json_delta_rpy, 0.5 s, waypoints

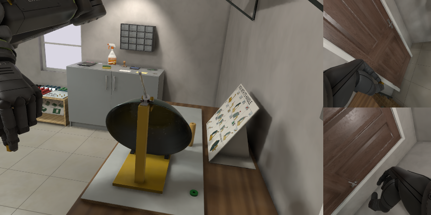R 602 -280 509, 64 0 -77, 77 0 64, 11, tips 14 23 91, 14 56 92, 5 36 62, -8 34 55, -17 33 50. L 459 152 354, 6 0 -100, -100 -3 -6, 0, tips 13 -29 105, 13 -48 106, 6 -37 56, -8 -34 50, -18 -34 46. Base. Camera 823 32 538, -57 76 -33, 78 62 8

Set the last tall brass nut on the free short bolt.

{"right": {"position": {"x": 0.1, "y": 2.2, "z": 0.4}, "rotation": {"roll": -0.1, "pitch": 0.0, "yaw": 0.0}, "thumb": {"thumb_x": -0.1, "thumb_y": 0.2, "thumb_z": 0.0}, "index": {"index_x": 0.6, "index_y": -0.9, "index_z": 0.0}, "middle": {"middle_x": 0.0, "middle_y": 0.0, "middle_z": 0.1}, "ring": {"ring_x": 0.0, "ring_y": 0.0, "ring_z": -0.5}, "little": {"little_x": -0.4, "little_y": 0.0, "little_z": -0.6}}, "left": {"position": {"x": 0.4, "y": 1.7, "z": -0.4}, "thumb": {"thumb_x": 0.8, "thumb_y": -7.5, "thumb_z": -2.0}, "index": {"index_x": 1.0, "index_y": 7.5, "index_z": -2.3}, "middle": {"middle_x": 0.0, "middle_y": 0.0, "middle_z": -0.2}, "ring": {"ring_x": -0.1, "ring_y": -0.1, "ring_z": -0.3}, "little": {"little_x": 0.3, "little_y": 0.0, "little_z": 0.0}}, "base": {"forward": -13.1, "left": 44.8, "turn_left": 9.4}}
